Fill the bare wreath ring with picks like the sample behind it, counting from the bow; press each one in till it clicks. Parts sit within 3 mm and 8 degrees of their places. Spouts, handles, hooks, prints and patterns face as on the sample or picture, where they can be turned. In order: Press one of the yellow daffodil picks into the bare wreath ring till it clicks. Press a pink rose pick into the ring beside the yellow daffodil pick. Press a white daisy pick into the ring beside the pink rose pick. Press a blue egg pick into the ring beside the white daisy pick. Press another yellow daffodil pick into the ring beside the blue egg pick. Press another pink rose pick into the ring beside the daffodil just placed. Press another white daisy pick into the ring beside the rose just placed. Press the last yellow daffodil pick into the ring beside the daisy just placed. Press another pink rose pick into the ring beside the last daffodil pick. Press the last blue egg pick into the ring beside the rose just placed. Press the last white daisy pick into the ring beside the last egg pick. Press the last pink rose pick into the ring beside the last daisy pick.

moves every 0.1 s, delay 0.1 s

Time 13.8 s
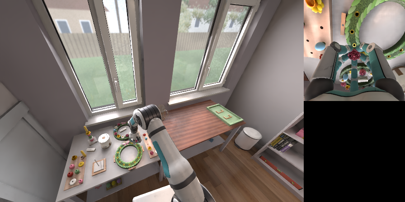C535 R462723395500600500407500536026t500479646i520493646m512517646r488517646l479493646e497585336

hold
R501506499
R501513499
R501514499
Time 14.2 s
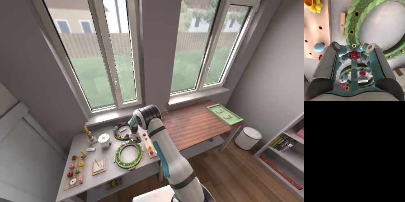C535 R462726395500600500407500536026t500479646i520493646m512517646r488517646l479493646e497587337

R501512499
R502512499
R501514499
R501516500m484475481r517475480
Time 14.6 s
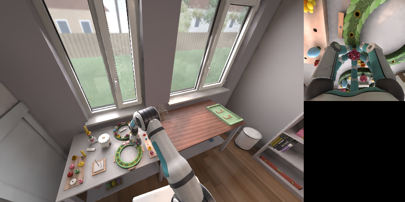C535 R462732395500600500407500536026t500479646i520493646m512517646r488517646l479493646e496590339

R501517499
R501517499m482476480r518476480
R501517499
hold
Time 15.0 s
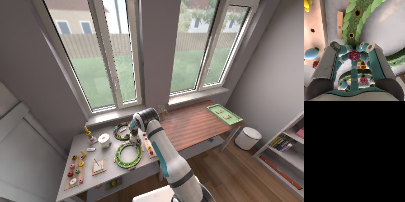C535 R461733397500600500407500536025t500479645i520493646m512516645r488516645l480493645e495593341

hold
R501510499t500511495i483506492m490487492r510487492l516506492
R501504499t500501500i499500500m500499500r500499500l501500500
R501502499t500499500i500499500m500499500r500499500l500499500
R501501499m500500499r500500499
